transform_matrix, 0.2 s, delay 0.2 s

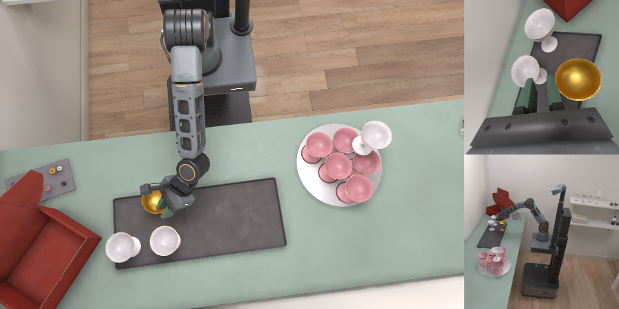R 621 -143 180, 47 -55 -69, -86 -45 -23, 20. Base. Camera 741 37 1165, -26 3 -96, 11 99 0
matrix: 0.186 -0.861 0.474 0.621 -0.698 -0.455 -0.553 -0.143 0.691 -0.228 -0.686 0.180; gripper: 0.020
base: 0.000 0.000 0.000

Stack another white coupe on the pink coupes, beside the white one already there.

matrix: 0.076 -0.919 0.388 0.646 -0.707 -0.324 -0.629 -0.235 0.703 -0.227 -0.674 0.165
